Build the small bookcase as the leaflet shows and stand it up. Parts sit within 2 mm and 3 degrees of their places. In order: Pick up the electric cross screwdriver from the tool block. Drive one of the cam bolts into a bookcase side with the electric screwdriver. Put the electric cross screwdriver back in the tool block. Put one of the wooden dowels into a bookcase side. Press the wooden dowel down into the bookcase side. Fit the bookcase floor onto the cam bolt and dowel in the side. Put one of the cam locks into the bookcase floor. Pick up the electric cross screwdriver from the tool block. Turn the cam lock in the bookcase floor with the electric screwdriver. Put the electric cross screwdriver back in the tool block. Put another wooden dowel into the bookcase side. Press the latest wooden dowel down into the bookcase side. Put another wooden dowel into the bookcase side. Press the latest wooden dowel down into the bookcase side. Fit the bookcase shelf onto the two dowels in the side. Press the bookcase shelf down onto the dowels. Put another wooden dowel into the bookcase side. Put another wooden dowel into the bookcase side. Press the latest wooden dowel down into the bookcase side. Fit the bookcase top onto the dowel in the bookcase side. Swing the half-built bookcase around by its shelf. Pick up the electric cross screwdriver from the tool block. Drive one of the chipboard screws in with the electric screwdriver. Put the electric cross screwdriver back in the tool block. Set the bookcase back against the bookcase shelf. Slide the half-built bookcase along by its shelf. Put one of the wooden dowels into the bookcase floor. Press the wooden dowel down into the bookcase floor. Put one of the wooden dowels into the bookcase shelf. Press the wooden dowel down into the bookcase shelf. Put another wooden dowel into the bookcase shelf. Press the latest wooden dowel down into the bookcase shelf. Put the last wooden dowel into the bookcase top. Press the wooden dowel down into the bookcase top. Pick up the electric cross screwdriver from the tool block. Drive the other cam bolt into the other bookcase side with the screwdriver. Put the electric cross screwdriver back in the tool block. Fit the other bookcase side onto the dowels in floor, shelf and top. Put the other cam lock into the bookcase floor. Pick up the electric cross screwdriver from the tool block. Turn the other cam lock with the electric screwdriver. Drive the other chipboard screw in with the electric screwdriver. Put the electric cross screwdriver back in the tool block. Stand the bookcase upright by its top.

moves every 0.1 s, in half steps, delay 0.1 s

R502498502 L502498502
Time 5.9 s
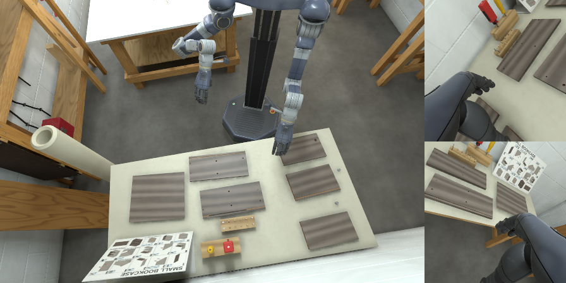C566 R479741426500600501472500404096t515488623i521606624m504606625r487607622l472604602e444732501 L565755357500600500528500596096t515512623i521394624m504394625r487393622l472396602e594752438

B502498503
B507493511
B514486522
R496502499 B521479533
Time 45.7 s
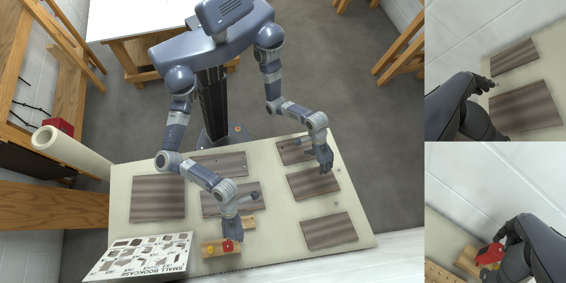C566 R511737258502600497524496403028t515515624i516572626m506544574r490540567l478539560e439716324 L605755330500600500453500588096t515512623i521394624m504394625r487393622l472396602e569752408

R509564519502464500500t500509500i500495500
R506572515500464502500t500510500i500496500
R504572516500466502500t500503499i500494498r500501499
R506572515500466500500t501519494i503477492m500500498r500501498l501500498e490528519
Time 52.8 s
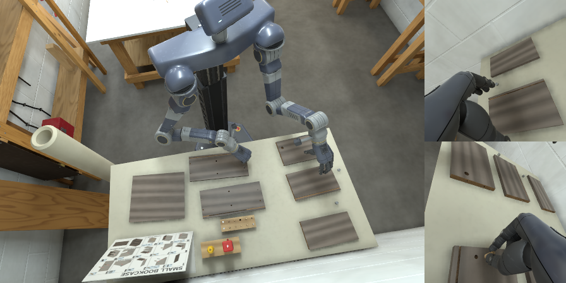C566 R525795355500600500593500464000t515538625i516555626m506545565r490542558l478541552e423749371 L605755330500600500453500588096t515512623i521394624m504394625r487393622l472396602e569752408

hold
hold
R499504504
R499508504
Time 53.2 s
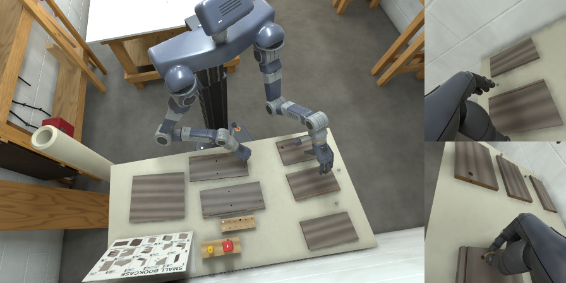C566 R526796355500600500593499464000t515538625i516555626m506545565r490542558l478541552e423749371 L605755330500600500453500588096t515512623i521394624m504394625r487393622l472396602e569752408

R499506504
R498504502
hold
R500500502
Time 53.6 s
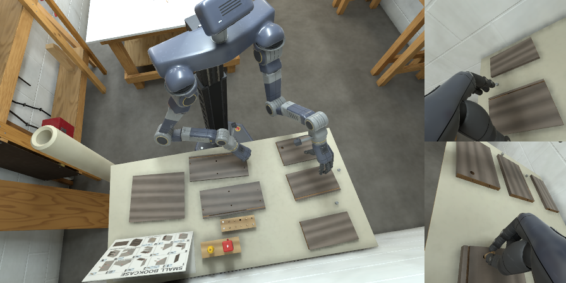C566 R525798356500600500593500464000t515538625i516555626m506545565r490542558l478541552e423749371 L605755330500600500453500588096t515512623i521394624m504394625r487393622l472396602e569752408

hold
R500498502
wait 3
R498502502
R498504502
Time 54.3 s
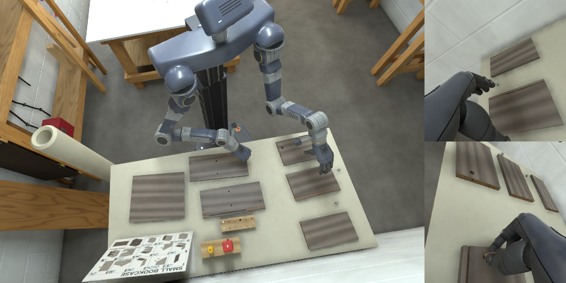C566 R525798356500600500593500464000t515538625i516555626m506545565r490542558l478541552e423749371 L605755330500600500453500588096t515512623i521394624m504394625r487393622l472396602e569752408

R500504502t502509498i501491497r500501499
R500504502
R500504502
R498506502
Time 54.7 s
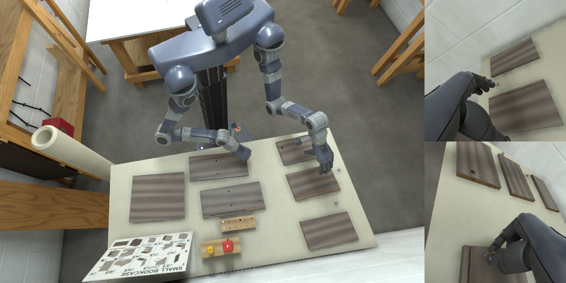C566 R526799356500600500593500464000t515538625i516555626m506545565r490543557l478541552e423749371 L605755330500600500453500588096t515512623i521394624m504394625r487393622l472396602e569752408

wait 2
Rt499505498i501496499r499500500
Rt499504499i500497499m500499501r500499501l501499501
Rm500499502r500499502l501499502
R498496500r500499502
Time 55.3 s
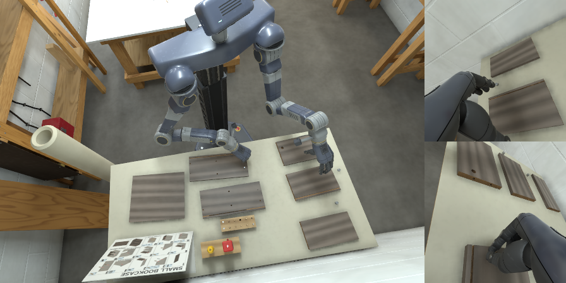C566 R526799356500600500593500464000t516541625i517552625m506544566r490542558l479541553e423749371 L605755330500600500453500588096t515512623i521394624m504394625r487393622l472396602e569752408

R498490500i501495499m500500502r500500502
R500484500
R500478502
R501470504t500505498i501495498
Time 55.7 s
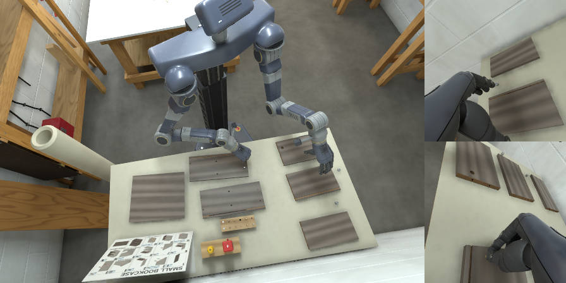C566 R526796356500600500593500464000t515542624i517551625m506544568r490542560l479540554e423749371 L605755330500600500453500588096t515512623i521394624m504394625r487393622l472396602e569752408

R499466504t500504499m500500501l500500501
R498464502t500505498i500495498
R500472502t501506498i501494498
R500486502t501507498i501492498m500500499r500500499l500500499
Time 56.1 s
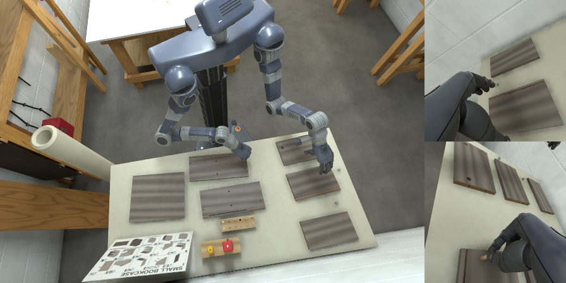C566 R525789356500600500593500464000t514541624i516552626m506544568r490542560l478540555e423749371 L605755330500600500453500588096t515512623i521394624m504394625r487393622l472396602e569752408

Rt501508498m500500498
Ri501491497m500500497r500500498l500500498
R502502500i501492497m500500498
R507514495t501502499i501498499m500500502r500500501l501500501
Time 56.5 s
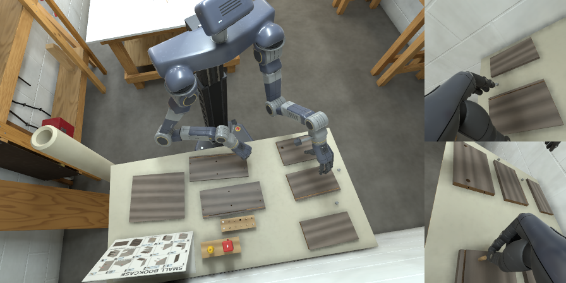C566 R526789356500600500593500464000t514541625i517552626m506544566r490542559l478540553e424749371 L605755330500600500453500588096t515512623i521394624m504394625r487393622l472396602e569752408

R513524490t501494499i500507500m500500506r500498503l500500502
R515526488t501489500i499511500m500499507r500499507l501499506
R513522490m500500506
R507512495m500500502
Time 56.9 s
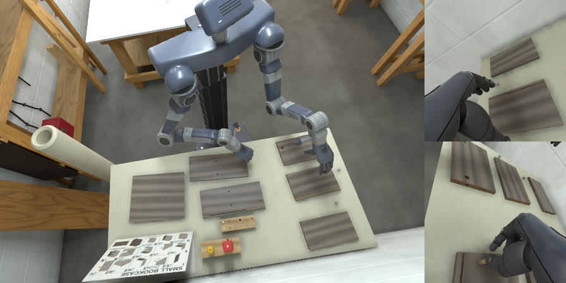C566 R529794353500600500593500464004t515533624i516561626m507543573r490540565l479539558e427751371 L605755330500600500453500588096t515512623i521394624m504394625r487393622l472396602e569752408

Rm500500501
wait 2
R498504502
R498506502
R498508502t500501500
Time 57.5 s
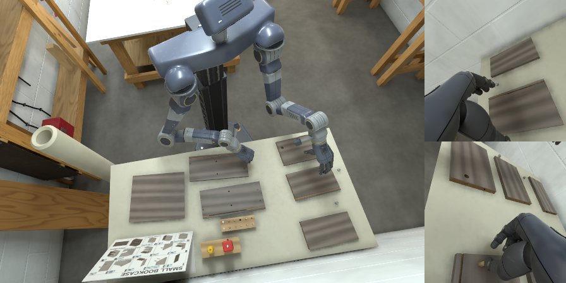C566 R529795353500600500593500464008t515531625i516563626m507543574r490540566l479539559e427751371 L605755330500600500453500588096t515512623i521394624m504394625r487393622l472396602e569752408

R500506502
R500506502
R498510502
R498516500
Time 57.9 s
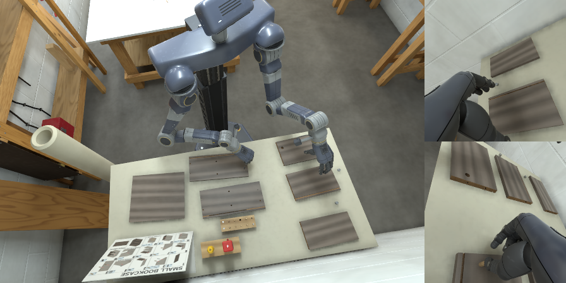C566 R529797353500600500593500464008t515531625i516563626m507543574r490540566l479539559e427751371 L605755330500600500453500588096t515512623i521394624m504394625r487393622l472396602e569752408

R500520500
R500524500
R498528500
hold
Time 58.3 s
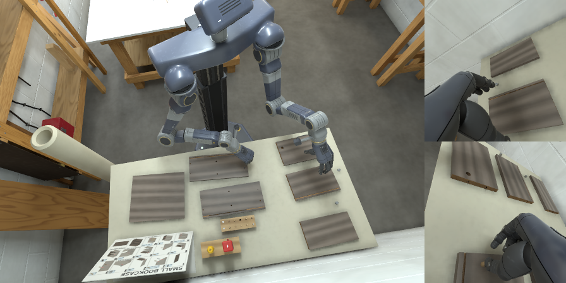C566 R529798353501600500593499464008t514530624i516563626m507543574r490540566l479539559e427751371 L605754330500600500453500588096t515512623i521394624m504394625r487393622l472396602e569752408

Rt502502500
hold
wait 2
Rt503502500 Li501500500r500508501l500501501
Li502500500m501500500r500538496l502520507
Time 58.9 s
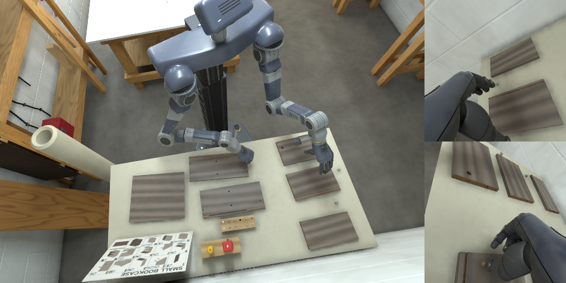C566 R529798353500600500593500464007t514531624i516563626m507543574r490540566l479539559e427751371 L605755330500600500453500588096t515512623i521394624m504394625r487393622l472396602e569752408

Li502500500m502500500r502563471l505552498
Lr502554450l507562471
Rt504502501 Lr502527451l505541452
Lr501505473l502514462
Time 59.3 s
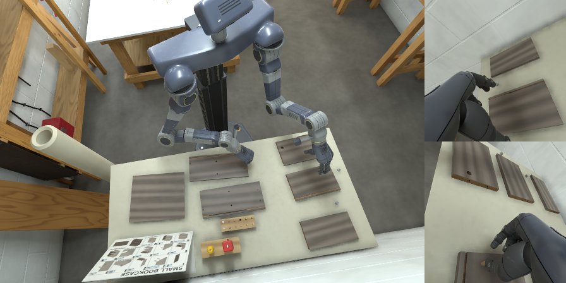C566 R529798353500600500593500464007t514531624i516563626m507543574r490540566l479539559e427751371 L605754330500600500453500588096t515512623i523394624m506394625r489459584l478457589e569752408

Ll500500482
Lr500499497
R500516498t504492501i499509500 Ll501500498
R500500500t504481501i499517500
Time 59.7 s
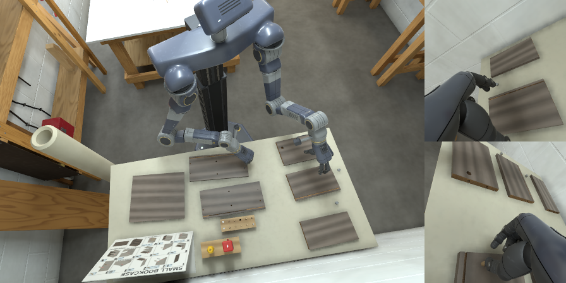C566 R529798353500600500593500464007t514531624i516563626m507543574r490540566l479539559e427751371 L605754330500600500453500588096t515512623i523394624m506394625r490460567l478461561e569752408

R500484500t504469500i499524500e499502506
R500468502t502469499i500519500
R498456502t498487499
R499452504t497500499
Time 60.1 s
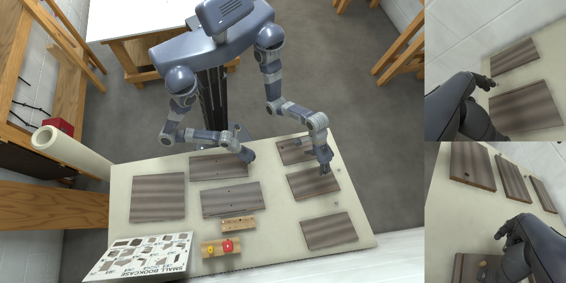C566 R529794353500600500593500464050t519501625i515588626m507543574r490540566l479539559e427752371 L605755330500600500453500588096t515512623i523394624m506394625r490460566l479461560e569752408

R498452502t497505500
R498454502
R500466502
hold
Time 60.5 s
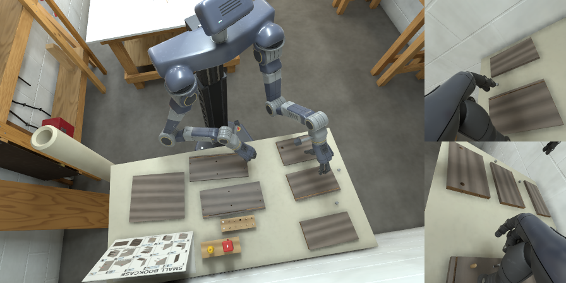C566 R529784353500600500593499464048t515504624i515590626m507543574r490540566l479539559e429753371 L605755330500600500453500588096t515512623i523394624m506394625r490460566l479461560e569752408

hold
R498500502
hold
B499502498
B497509492
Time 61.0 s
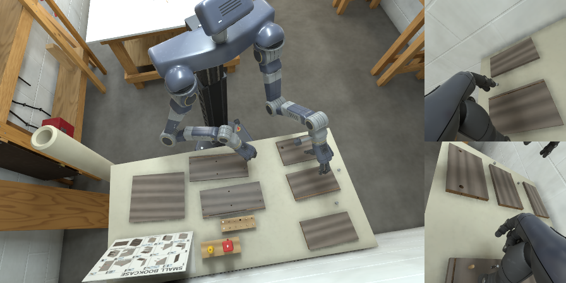C566 R529783353500600500593500464048t515504624i515590626m507543574r490540566l479539559e430753372 L605755330500600500453500588096t515512623i523394624m506394625r490460566l479461560e569752408

B494520483
B492531474
B489540466
B487547459
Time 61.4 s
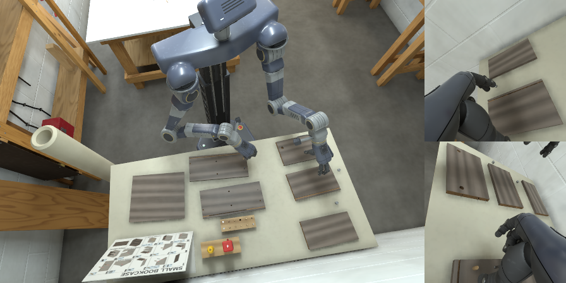C566 R531783358501600500591499458048t515504624i515590626m507543574r490540566l479539559e435753385 L605754330501600500458500591096t515512623i523394624m506394625r490460566l479461560e577752412

B486554453
B485559448
B484562445
B484564444
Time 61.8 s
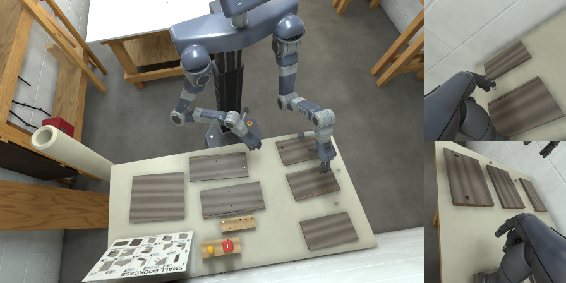C566 R539783370500600500584499445048t515504624i515590626m507543574r490540566l479539559e448753413 L608755332500600500472500596096t515512623i523394624m506394625r490460566l479461560e592752416

B484564444
B484563445
B485559448
B486554453
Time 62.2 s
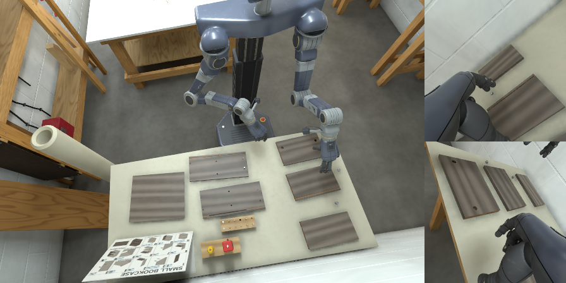C566 R550783383500600499573500432048t515504624i515590626m507543574r490540566l479539559e467753439 L612755333500600500489500599096t515512623i523394624m506394625r490460566l479461560e610752419

B488547458
B489539465
B491530473
B494521482
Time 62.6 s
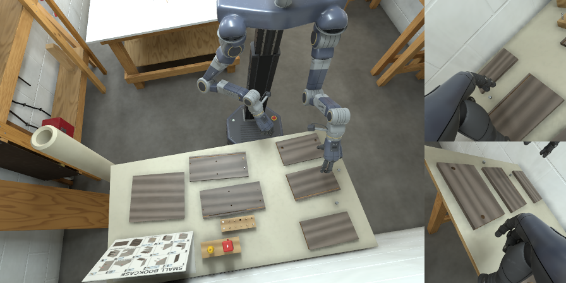C566 R559783390500600500565500424048t515504624i515590626m507543574r490540566l479539559e481753455 L615755333500600500501500600096t515512623i523394624m506394625r490460566l479461560e621752419

B497510491
hold
hold
hold
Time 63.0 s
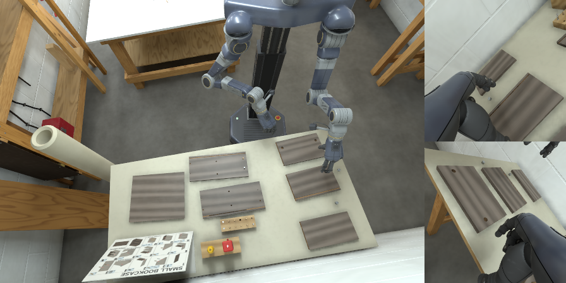C566 R560783391500600500563500422048t515504624i515590626m507543574r490540566l479539559e483753457 L615755333500600500503500600096t515512623i523394624m506394625r490460566l479461560e623752419

hold
hold
hold
hold
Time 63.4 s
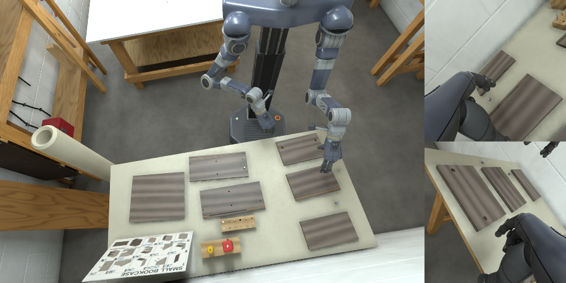C566 R560783392500600500563500422048t515504624i515590626m507543574r490540566l479539559e483753457 L614755334500600500503500600096t515512623i523394624m506394625r490460566l479461560e623752419

hold
R500500500 L500500502500502500500t500499500i501502501m500501500
R506508487503506492500 L508508503496510503500t500491501i500512501m500509500
R514516470508514485500 L517520504493518507500t500488501i500514501m500512500
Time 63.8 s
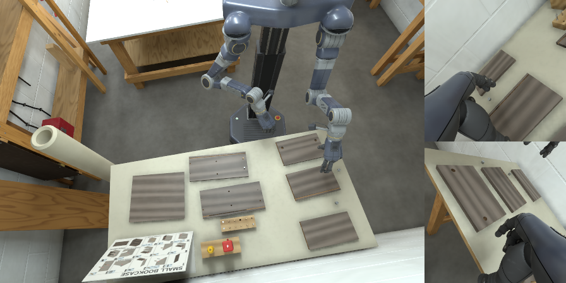C566 R560783391501600500562499422048t515504624i515590626m507543574r490540566l479539559e484753457 L614755334500600500505500600096t515512623i524396625m506394625r490460566l479461560e623752420

R520522457511518478500 L525530505489524510500t500486501i500512500m500512500
R524528450511520474500 L529534506487530510500t500489500i500510499m500512500
R523530446510524472500 L530536512485534512500t500490500i500511500m500512500
R523528444512524472500e582524511 L531536520485534512500t500488500i500512500m500512500
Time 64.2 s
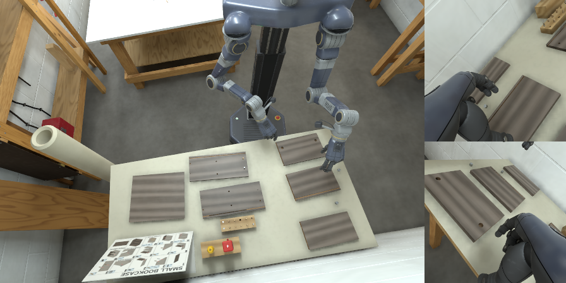C566 R565789381518598507550497414048t515504624i515590626m507543574r490540566l479539559e495758458 L620762334492599493525509597068t515495624i523413625m506411625r490460566l479461560e626756428

R521528449513522474500e575520502 L530536528487532510500t500488500i500512500m500512500
R522530453513522474500e530506480 L529536536487532510500t500489500i500512500m500512500
R522532451511522474500e488496457 L526536545487532512500t500490500i500505500m500511500
R519530447511524474500 L521536554487532512500t500496500i500504500m500505500
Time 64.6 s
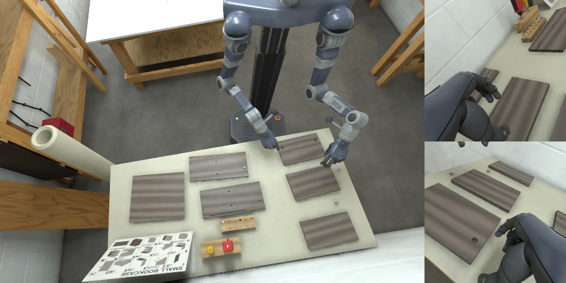C566 R571795370539591512534498406048t515504624i515590626m507543574r490540566l479539559e503760454 L626770340481597486546521586040t515482624i523428625m506426625r490460566l479461560e628758435

R516524453509520477500 L516536562487532510500t500497500m500503500
R513516464506516481500 L513536569487534510500
R508506481503510490500 L515536567487534510500t501489498i500506499m500507498r500500498l500499498
R503500496 L518536560487534512500t500497500i500501500m500502500r501500500l500499499
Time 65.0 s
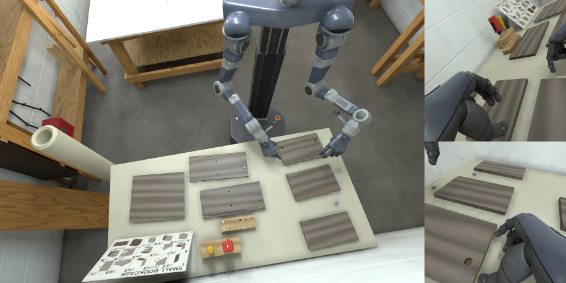C566 R575800361554583512521500402048t515504624i515590626m507543574r490540566l479539559e500758447 L629778354470594483563533570032t515478624i523430625m506431625r490460566l479461560e628760443

R500498500 L521538550487534512500t499500500i500499500m500499500
L521538540487534510500t499504501r500500501l500500501
L523538535487534510500
L525536535487534510500
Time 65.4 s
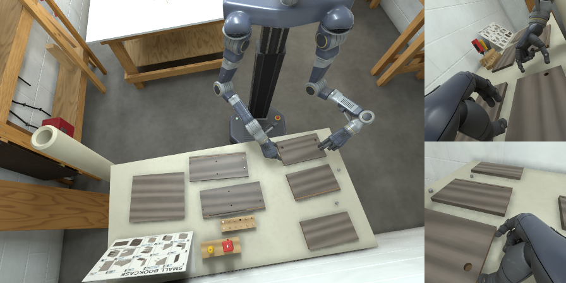C566 R575800360555583511520500402048t515504624i515590626m507543574r490540566l479539559e500758447 L633786364457589483575545548029t515475624i523431625m506431625r490460566l479461559e631759440

L525536535487532510500
L523536535489532510500
L518532532491528507500
L513522524491522505500
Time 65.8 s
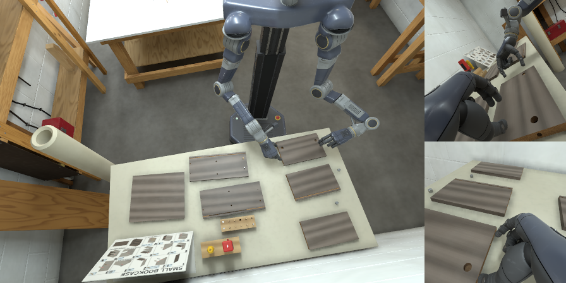C566 R576800360555583511520500402048t515504624i515590626m507543574r490540566l479539559e500758447 L638794371446583487580555525030t515476625i523431625m506431625r490460566l478461560e638757434

L508512513494512503500
hold
hold
L498498502
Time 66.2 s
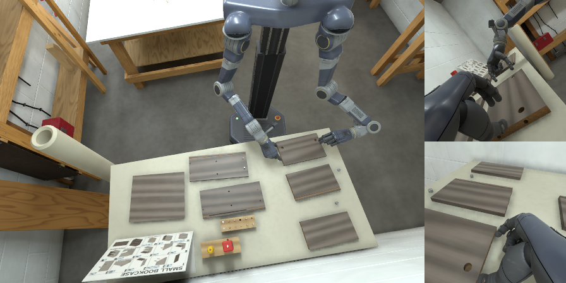C566 R576800360555583511520500402048t515504624i515590626m507543574r490540566l479539559e500758447 L640797373444582488580558517030t515476625i523431625m506431625r490460566l478461560e640756433

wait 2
R498500502
L498500502
R498500502
hold
L498498502
hold
R498506502t500497500i500503500 L498506502
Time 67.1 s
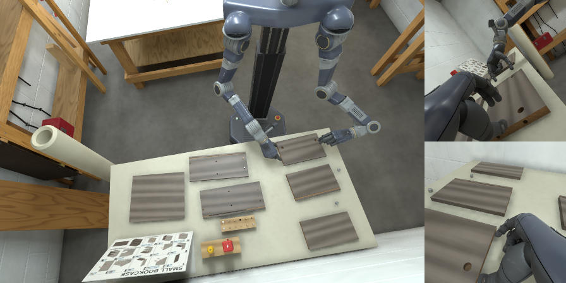C566 R575800360555583511520500402048t515504624i515590626m507543574r490540566l479539559e500758447 L640797374444582488580557517030t515476625i523431625m506431625r490460566l478461560e639756433

R500520500 L500522500500502500500
R502528500 L500530500
R500524502 L500526500
R503514504 L496516499
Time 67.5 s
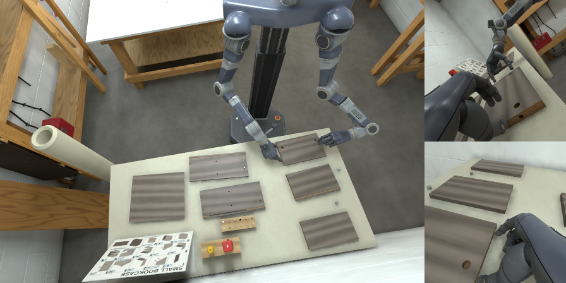C566 R576805360555583511520500402051t515502624i515592626m507543574r490540566l479539559e501758447 L640802373443582489580558516030t515476625i523431625m506431625r490460566l478461560e641755432

R509506505 L488506500
R513500504 L482500500
R508498503 L482498498
R507500505t501503500i500499500 L484500498
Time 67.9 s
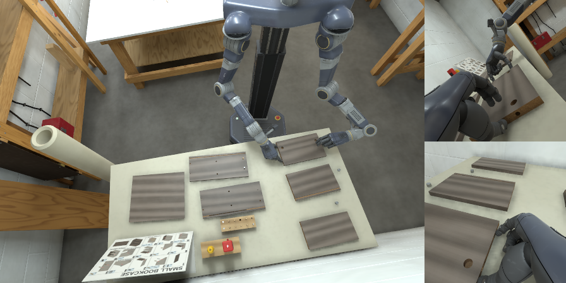C566 R577806360555583511520500402052t513501624i514592626m507543574r490540566l479539559e501758446 L638803373444582488580557516032t514478625i523431625m506431625r490460566l478461560e640756432

R507500505t502508501i501494501m500500498r500500498l500500498
R507500505502500498500m500500497r500500497 L490500501t501495499
R504500503m500500497l500500497 L490492501502500498500t501494499
Rm500500497r500500497 L488482502501500496500t501492499
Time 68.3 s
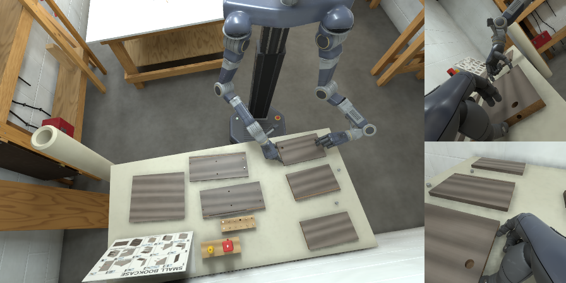C566 R577806360555583511520500402049t512503624i513590626m507543572r490540564l479539558e501758446 L637802373445583489581556517036t515481625i523431625m506431625r490460566l478461560e639756433

Ri502496500m500500497r500500497l501500498 L488470502501500494500t501490499
R503500506m500500497l501501498 L488458500501500492500t501487498
R501500506m500500497r500500497l500501498 L484448498503502490500t501486498
Rt503504500m500500497l500500498 L480442499504502487500t501485498
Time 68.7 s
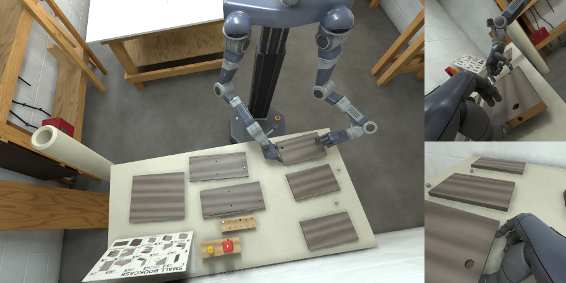C566 R577806360555583511520500402046t512505625i514588626m507543568r491540561l479540555e501758446 L636796372451586490585550518037t515482625i523431625m506431625r490460566l478461560e636758435

R503500504t502502500i501499500m500501498r499501498l500501498 L475442497504500487500t501484498
R501500504t502501500i501500500m500501500r499501500l500501500 L469442498502500486500t501484498
Rt502500500i501501500m500500502r500501501l500500501 L465440497502502486500t502484497
R501500506m500500503r500500503l500499502 L461440497504502485500t502485497
